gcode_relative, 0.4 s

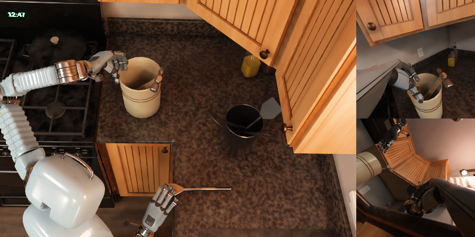R 408 -75 12, 95 15 -29, 28 6 96, 1, tips 16 78 126, 25 94 127, 7 96 127, -11 97 123, -28 95 106. L 511 288 333, 19 -37 -91, -89 -46 0, 45, tips 16 -58 127, 25 -120 127, 6 -120 128, -11 -120 122, -28 -124 106. Camera 38 -426 1413, 39 34 -86, 70 -71 4

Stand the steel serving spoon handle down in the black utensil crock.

T1 G91 G1 X3.4 Y0.6 Z33.3 A0.0 B0.0 C0.0 S0.0
T2 G91 G1 X0.0 Y0.0 Z0.0 A0.0 B0.0 C0.0 S44.8
